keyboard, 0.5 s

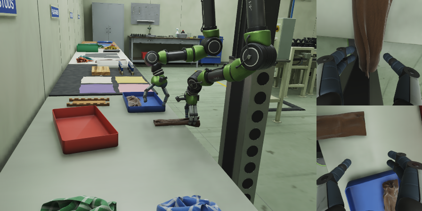R -3 410 1445, -18 91 -36, -96 -24 -12, 85, tips 0 -52 145, 12 51 147, -12 50 147. L 182 478 1370, 0 100 0, -20 0 98, 66, tips 0 42 145, 12 -41 146, -12 -41 147. Base. Camera 1316, 1 29 96, 100 -4 0

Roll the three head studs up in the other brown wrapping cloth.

L> d1 f9 z2
